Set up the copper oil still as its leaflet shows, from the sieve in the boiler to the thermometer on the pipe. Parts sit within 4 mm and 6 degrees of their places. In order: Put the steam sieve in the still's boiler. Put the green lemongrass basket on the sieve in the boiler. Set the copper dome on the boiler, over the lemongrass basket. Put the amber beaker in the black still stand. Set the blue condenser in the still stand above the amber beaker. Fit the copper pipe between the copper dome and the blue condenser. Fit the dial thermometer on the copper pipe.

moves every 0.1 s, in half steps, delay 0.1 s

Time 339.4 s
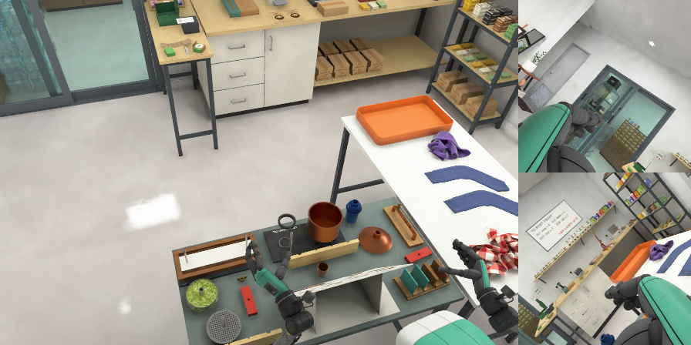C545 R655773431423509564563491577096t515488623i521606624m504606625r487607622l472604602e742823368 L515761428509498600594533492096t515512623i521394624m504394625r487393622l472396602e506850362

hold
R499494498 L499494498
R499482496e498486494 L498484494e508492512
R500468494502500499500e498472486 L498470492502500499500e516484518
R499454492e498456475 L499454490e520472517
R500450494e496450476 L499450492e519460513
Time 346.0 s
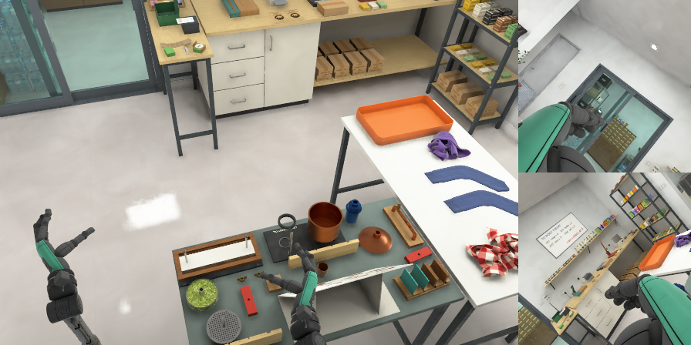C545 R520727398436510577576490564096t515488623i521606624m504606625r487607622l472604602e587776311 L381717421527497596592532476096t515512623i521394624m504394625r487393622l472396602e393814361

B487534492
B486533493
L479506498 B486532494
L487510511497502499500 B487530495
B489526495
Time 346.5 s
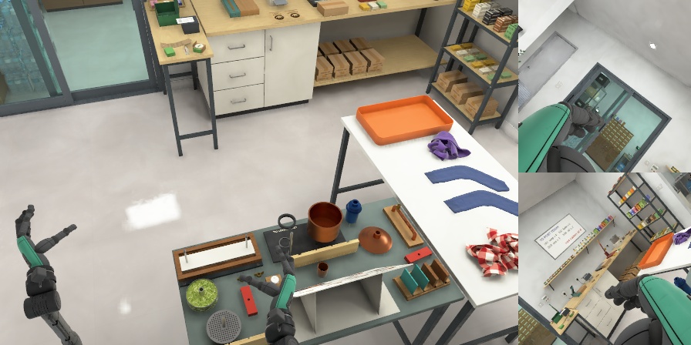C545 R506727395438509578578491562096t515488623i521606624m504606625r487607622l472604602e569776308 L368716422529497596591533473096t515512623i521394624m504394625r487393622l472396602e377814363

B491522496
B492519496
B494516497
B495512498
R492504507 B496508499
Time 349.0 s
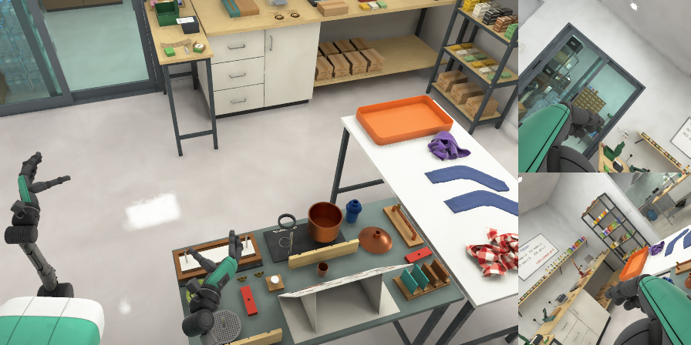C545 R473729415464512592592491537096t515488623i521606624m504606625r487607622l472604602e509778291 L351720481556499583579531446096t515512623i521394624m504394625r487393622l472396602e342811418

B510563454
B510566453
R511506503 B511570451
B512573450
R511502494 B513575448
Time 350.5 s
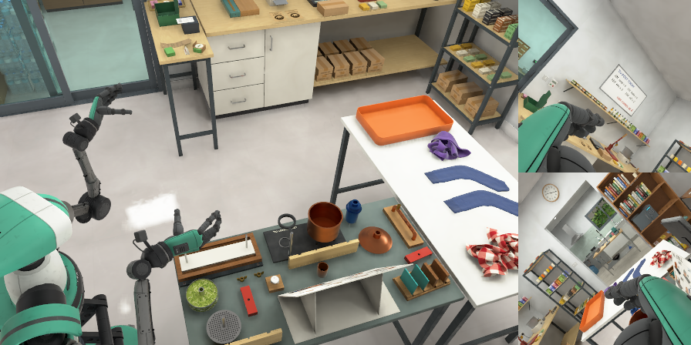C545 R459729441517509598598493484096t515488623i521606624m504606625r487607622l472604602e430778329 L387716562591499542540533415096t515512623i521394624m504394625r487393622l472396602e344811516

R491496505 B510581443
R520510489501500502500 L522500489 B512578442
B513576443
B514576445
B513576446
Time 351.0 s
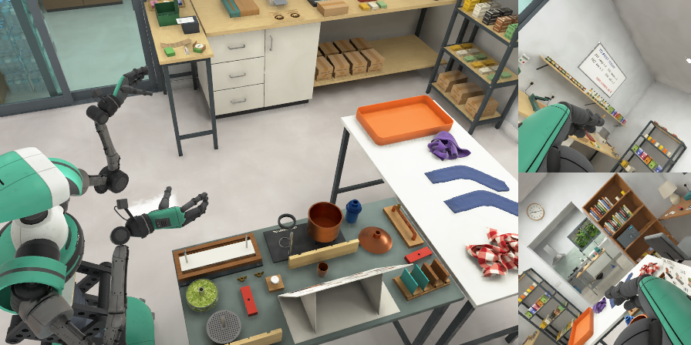C545 R452728459537509592593492464096t515488623i521606624m504606625r487607622l472604602e401778358 L407716592598498522521533408096t515512623i521394624m504394625r487393622l472396602e359811559

R493496504 B512576447
B511574448
R507502496 B511572450
B511569451
B511567452
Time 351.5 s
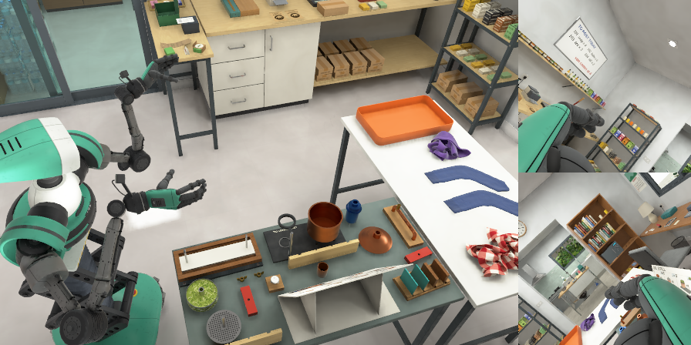C545 R452728475553509584585491448096t515488623i521606624m504606625r487607622l472604602e383778383 L431716613600498504504533406096t515512623i521394624m504394625r487393622l472396602e378811588

B510565454
B510563456
B509561458
B509558459
B508554461
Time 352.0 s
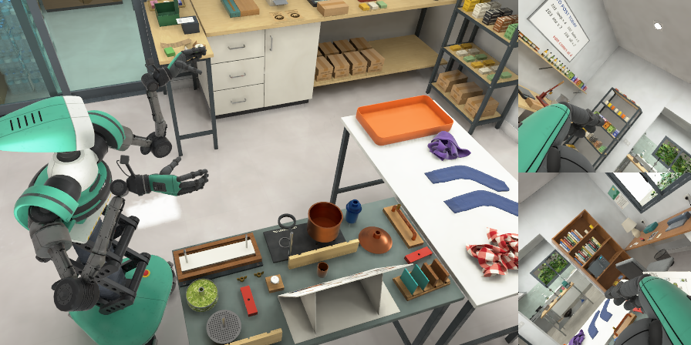C545 R454728487565509575576491435096t515488623i521606624m504606625r487607622l472604602e372778407 L454716627599498489490532406096t515512623i521394624m504394625r487393622l472396602e399811610

B508551464
B507548466
B506545468
B506542471
B505538474
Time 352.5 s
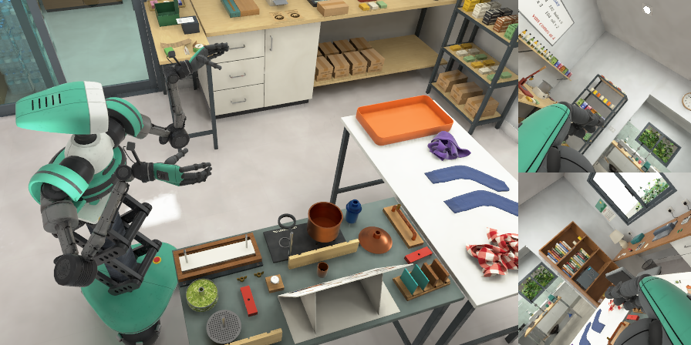C545 R457728495574509567568491427096t515488623i521606624m504606625r487607622l472604602e366778425 L473716635597498477479532408096t515512623i521394624m504394625r487393622l472396602e416811624

B505535476
B504530478
B504527481
B503523484
B502519487
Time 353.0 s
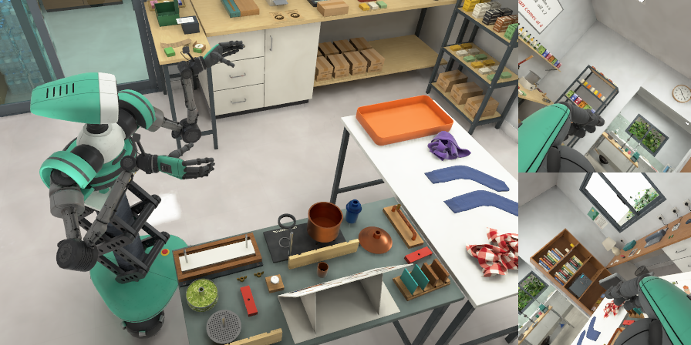C545 R459728500578509562563491423096t515488623i521606624m504606625r487607622l472604602e364778436 L485716638596498471473532409096t515512623i521394624m504394625r487393622l472396602e426811631

B501515489
B501511492
B501507495
hold
hold
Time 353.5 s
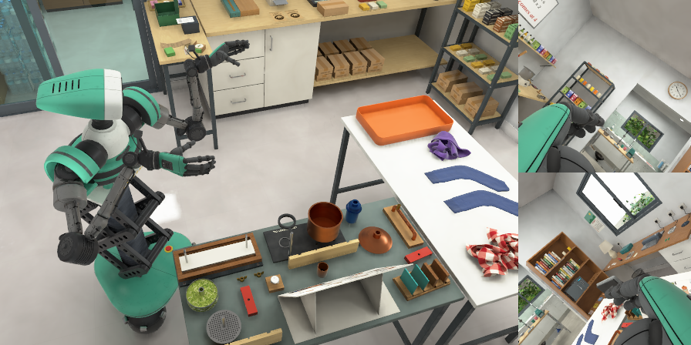C545 R460728503580509560560491421096t515488623i521606624m504606625r487607622l472604602e363778441 L490716640595498468470532410096t515512623i521394624m504394625r487393622l472396602e432811635

hold
hold
hold
hold
hold
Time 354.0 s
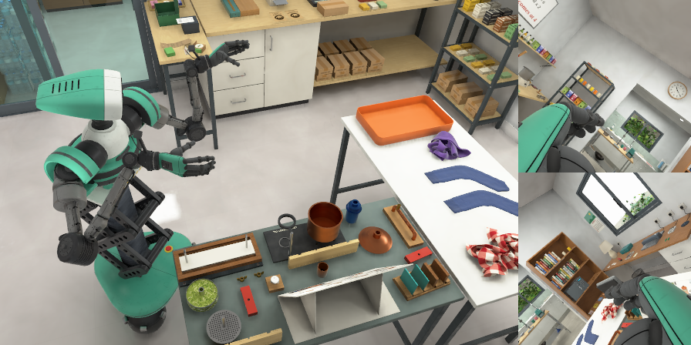C545 R460728502580509560560491421096t515488623i521606624m504606625r487607622l472604602e363778441 L490716639595498468470533410096t515512623i521394624m504394625r487393622l472396602e432811635

hold
hold
B501502499
B504506495
B508513489
B513521482
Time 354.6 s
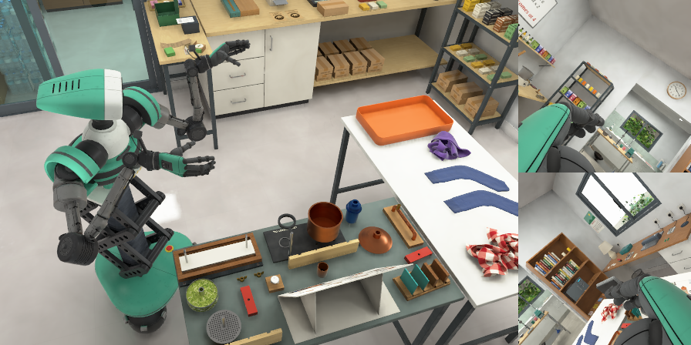C545 R460728502581509559559491420096t515488623i521606624m504606625r487607622l472604602e364778443 L492715639594498467469533411096t515512623i521394624m504394625r487393622l472396602e435811635

B518529475
B523535470
B527541465
B530546460
B533551455
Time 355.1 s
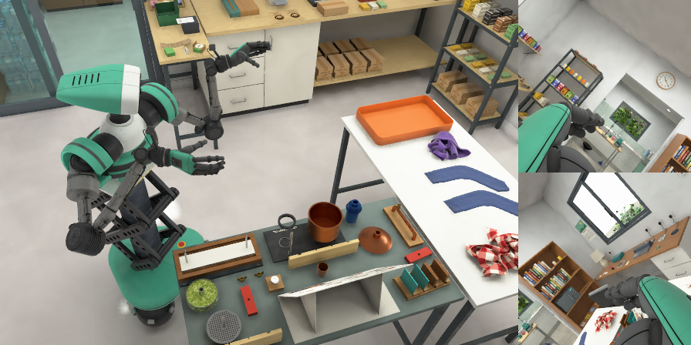C545 R471728503586509550550491414096t515488623i521606624m504606625r487607622l472604602e368778454 L518716635590498457460533414096t515512623i521394624m504394625r487393622l472396602e460811637

B537555451
B540558448
B541561446
B542563445
B543564444
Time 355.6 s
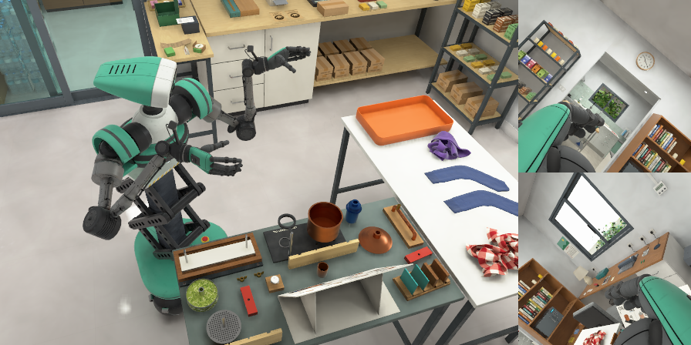C545 R488728501594509533534491406096t515488623i521606624m504606625r487607622l472604602e378778471 L558716623581498441445533423096t515512623i521394624m504394625r487393622l472396602e501811635

B544564443
B543564444
B542562445
B540560447
B538556450
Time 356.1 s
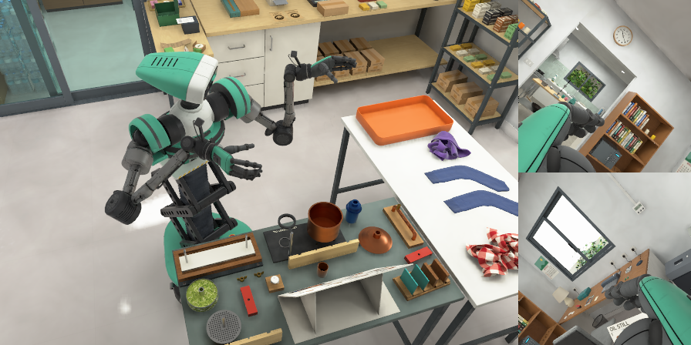C545 R504728496598509516517491402096t515488623i521606624m504606625r487607622l472604602e389778484 L594716604569498428432532434096t515512623i521394624m504394625r487393622l472396602e536811627

B535553454
B532548458
B528543462
B524537468
B520531474
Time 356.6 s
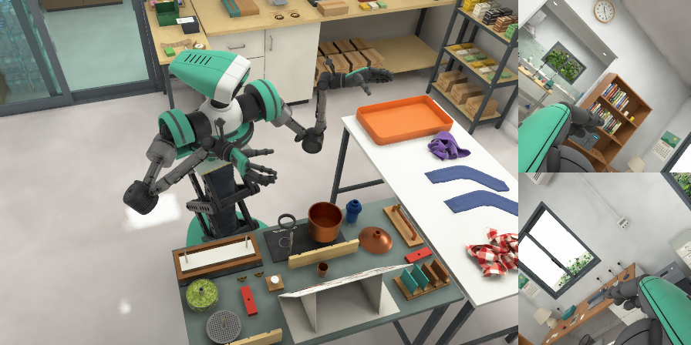C545 R518728488600509501501491400096t515488623i521606624m504606625r487607622l472604602e404778497 L624716581557498418423532446096t515512623i521394624m504394625r487393622l472396602e574811611

B515524479
B510517485
B505509492
hold
hold
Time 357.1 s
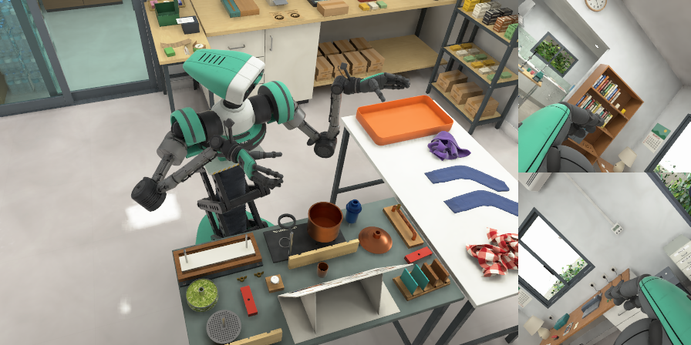C545 R522728486599509496497491400096t515488623i521606624m504606625r487607622l472604602e408778500 L632716574553498415420532449096t515512623i521394624m504394625r487393622l472396602e583811606

hold
hold
hold
hold
Ri499500500m500493500r500499500
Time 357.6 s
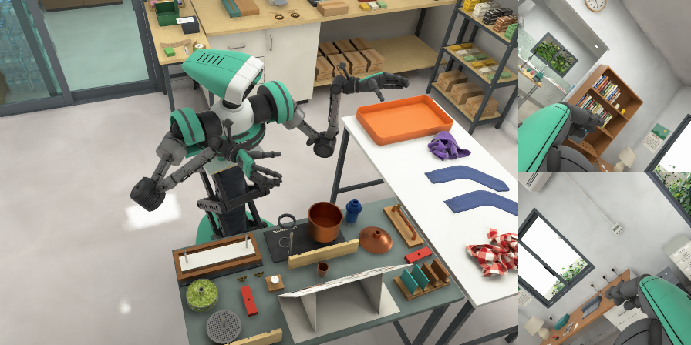C545 R521728486600509496497491400096t515488623i521606624m504606625r487607622l472604602e408778500 L631716574553498415420532449096t515512623i521394624m504394625r487393622l472396602e583811606

Ri497500500m500467494r500480501l501492504
Ri495500500m501445473r501448487l503463506
Ri495500500m502449457r502438457l507439486
Rm502473461r502459447l506447460
Rm501492478r502486461l505474456
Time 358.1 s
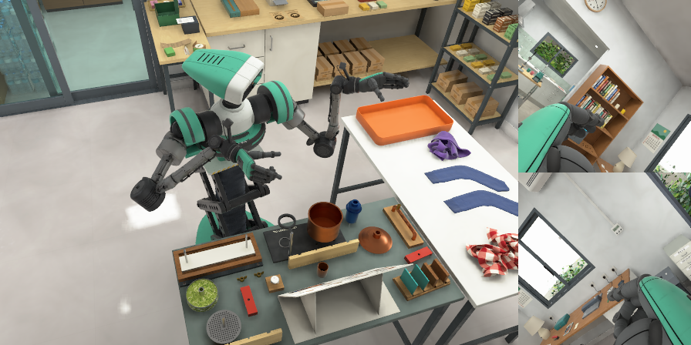C545 R521728486600509496497491400072t515488623i515605624m506545585r489541583l478543589e408778500 L631716574553498415420533449096t515512623i521394624m504394625r487393622l472396602e583811606

Rm500497492r501498488l501496474
Rm500499495r500500498l500500492
Ri500498501r500500497l500501495
R492508494501504504500t500506502i500488502
R482524483501508510500t500511502i500483502
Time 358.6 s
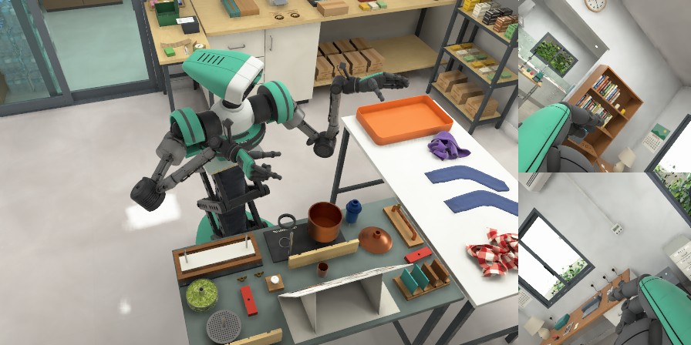C545 R521728486600509496497491400071t515488623i515604624m506543575r490540568l479539561e408778500 L631716574553498415420533449096t515512623i521394624m504394625r487393622l472396602e583811606

R469544468502514518500t500511501l500500499
R461562458504518526500t500511500i500490500
R456574449508524533500t500509499i500491499
R454582443510526537500t500510500i500497500
R456584441510526537500t500510500i500496500
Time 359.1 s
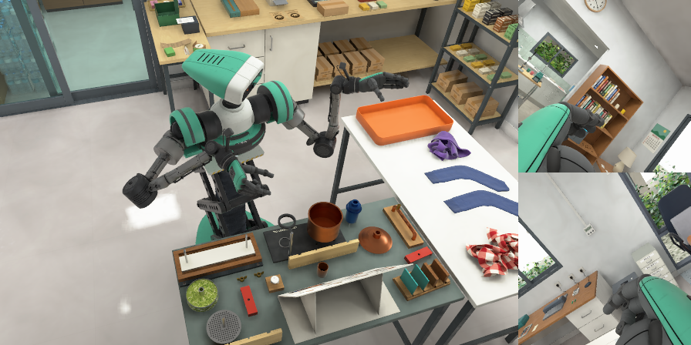C545 R511745474593532480481493402041t515506624i515582625m506543575r490540566l479539560e399776503 L631716574553498415420533449096t515512623i521394624m504394625r487393622l472396602e583811606

R456588441512526536500t500506500i500493500m500500499l500500499
R455586439514528536500t501518499i502478497m500500497r500501498l500500498
R455586439515528535500t500501500i500501500m500501500r500501500l501500500
R457586438517526534500i499507500m500500501
R458588440517526534500t499493500i499511501r500500501l500500501
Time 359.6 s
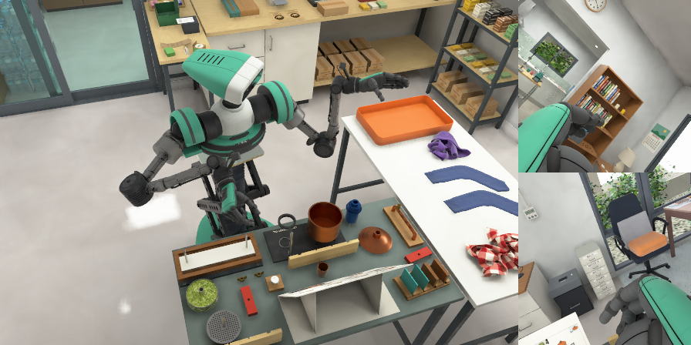C545 R501765460575558468463496407025t516518624i516573625m506544573r490540565l479539559e397776504 L631716574553498415420533449096t515512623i521394624m504394625r487393622l472396602e583811606

R457588438519526534500
R457588438519526534500
R457588438521526531500
R459588438522526531500
R459588438524524530500
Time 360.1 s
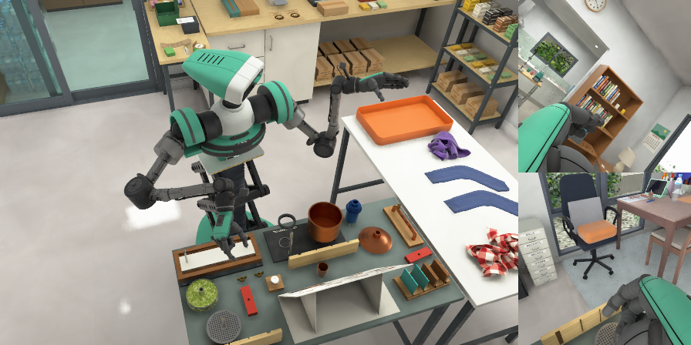C545 R489788444548581466445498417033t515513624i515580625m506543574r490540566l478539560e401778503 L631716574553498415420533449096t515512623i521394624m504394625r487393622l472396602e583811606

R459588438526524527500
R456590436525524526500
R455590437522522522500
R456588441516514516500
R459582446
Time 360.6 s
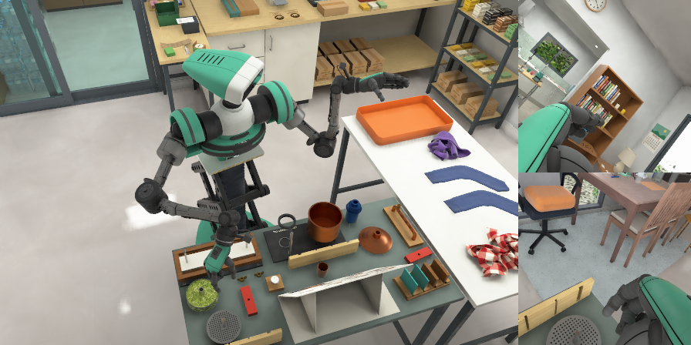C545 R477812429523595478430500429033t515513624i515580625m506543574r490540566l478539560e411781500 L631716574553498415420533449096t515512623i521394624m504394625r487393622l472396602e583811606

R464568455501502502500
R473552467
R485528480
R493512492
hold
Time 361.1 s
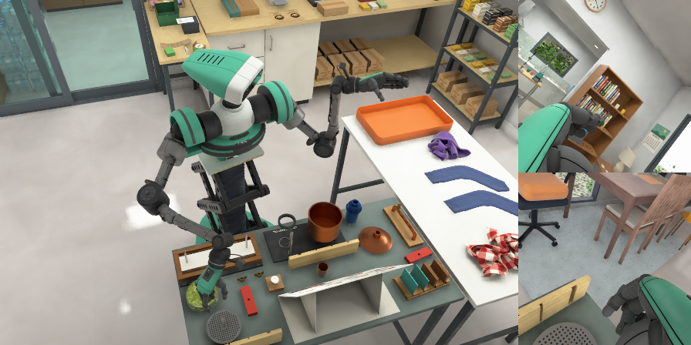C545 R471825420520596479429500430033t515513624i515580625m506543574r490540566l478539560e412784500 L631716574553498415420533449096t515512623i521394624m504394625r487393622l472396602e583811606

hold
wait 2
R505522496t500504500i500497500
R508548493t500506500i500495500
R512564492i500495500
R510560491t500504500i500495500
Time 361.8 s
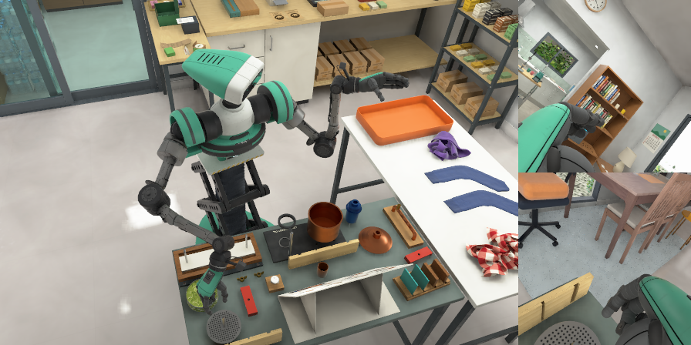C545 R472831419521596479429500430028t515517624i515577626m506543574r490540566l478539560e414787500 L631716574553498415420533449096t515512623i521394624m504394625r487393622l472396602e583811606

R510552491t500504500i500495500
R508542491t500504500i500495500
R508534493t500504500i500495500
R506530494t500504500i500495500
R503520497t500504500i500494500
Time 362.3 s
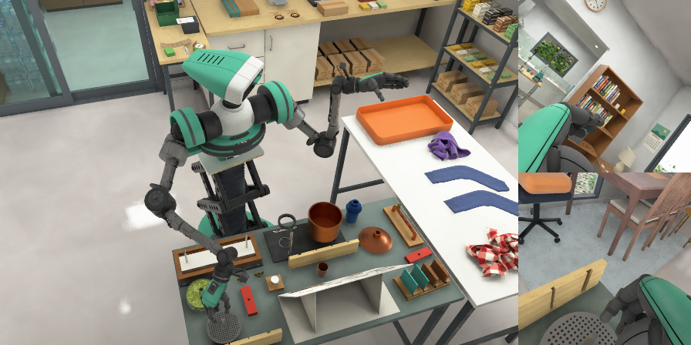C545 R474843417520596479429500430018t515523624i515570626m506543574r490540566l478539560e418790501 L631716574553498415420533449096t515512623i521394624m504394625r487393622l472396602e583811606

Rt500504500i500494500
Rt500505500i500494500
Rt500505500i500494500
Rt499505500i500494500
Rt500504500i501494500
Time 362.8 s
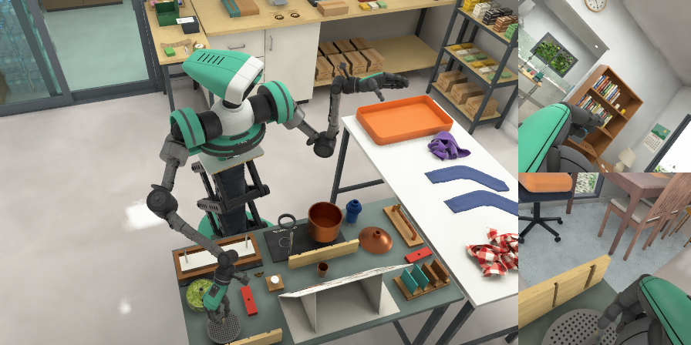C545 R474845416520596479429500430007t515530625i516561626m506543574r490540566l478539560e419791501 L631716574553498415420533449096t515512623i521394624m504394625r487393622l472396602e583811606

Rt500505500i501494500
Rt500505500i501494500
Rt500501499i500497499
Rt501506498i501492497m500500499r500500499l501500499
Rt501511496i502488495m500500497r500500497l501500497
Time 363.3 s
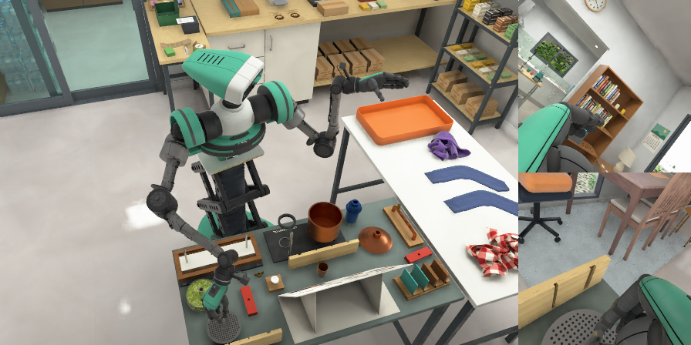C545 R474845416520596479429500430002t515532625i516556626m506543574r490540566l478539560e419791501 L631716574553498415420533449096t515512623i521394624m504394625r487393622l472396602e583811606

Rt501514496i502487495
R500498500m500500497r500500497l501500497
Rt501514496i502487495m500500497r500500497l500500498
Rm500500497l500500498
Rt502514496m500500497r500500497l500500498
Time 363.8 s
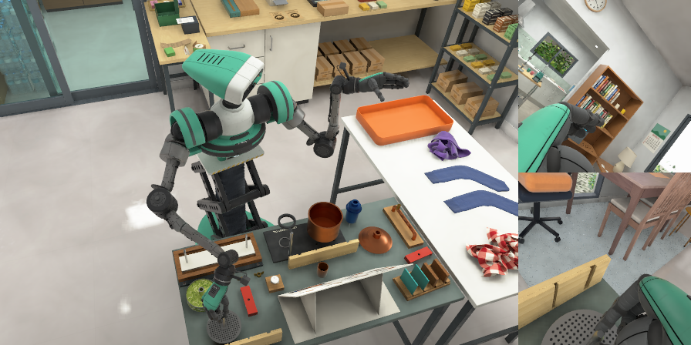C545 R474845416520596479429500430001t515533624i516555626m506543570r490540562l479539556e419791501 L631716574553498415420533449096t515512623i521394624m504394625r487393622l472396602e583811606

hold
R500496500m500500497r500500497l500501498
hold
Rm500500497r499501498l500501498
hold
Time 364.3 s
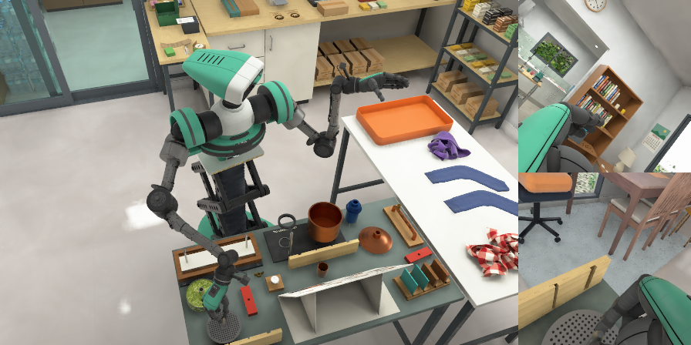C545 R474844416520596479429500430001t515533624i516555626m506544566r491540558l479540553e419791501 L631716574553498415420533449096t515512623i521394624m504394625r487393622l472396602e583811606

Rm500501498l500501499
Rm500501498r500501499l500501499
R498496501
R499492503
R501480504r500502499
R507468508
R516454516
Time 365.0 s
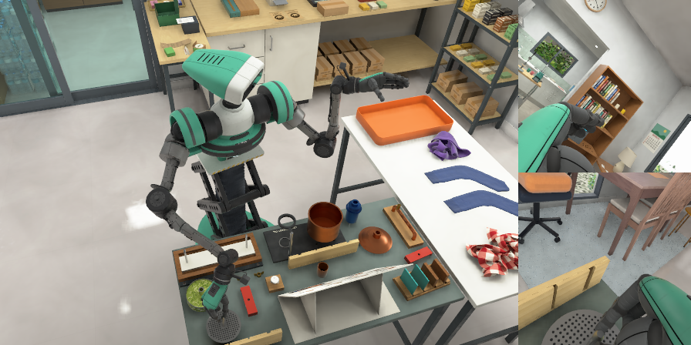C545 R474842416520596479429500430001t515533624i516555626m506545563r490543556l478542551e418790500 L631716574553498415420533449096t515512623i521394624m504394625r487393622l472396602e583811606

R525444526
R538436538
R548432550500498500500
R558432561500494500500e510476491
R564434568500488500500e510474491
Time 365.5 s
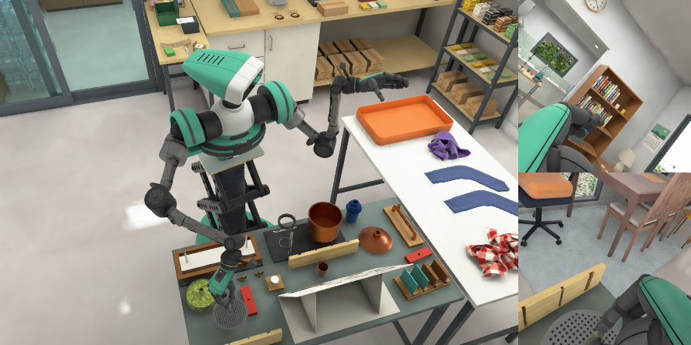C545 R483828425521595479429500429001t515533624i516555626m506545563r490543556l478542551e418786499 L631716574553498415420533449096t515512623i521394624m504394625r487393622l472396602e583811606

R569440572502478499500
R570444574502468499500
R572446574502460499500
R571448576500454500500
R573452577500450500500
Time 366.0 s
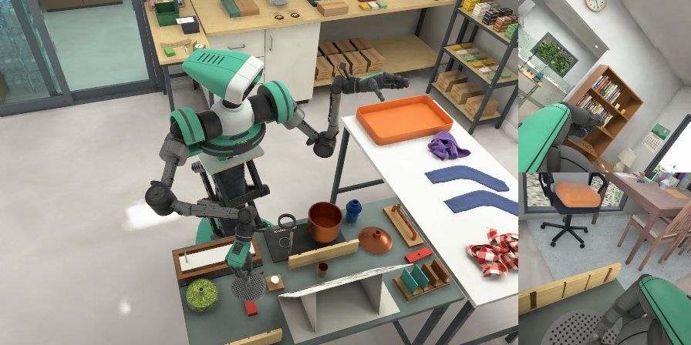C545 R498815442525596484445500417001t515533624i516555626m506545563r490543556l478542551e420782498 L631716574553498415420533449096t515512623i521394624m504394625r487393622l472396602e583811606

R573456577500448500500
R575458577502448499500
R577462576502450499500
R578464578502450499500
R578468580500450500500
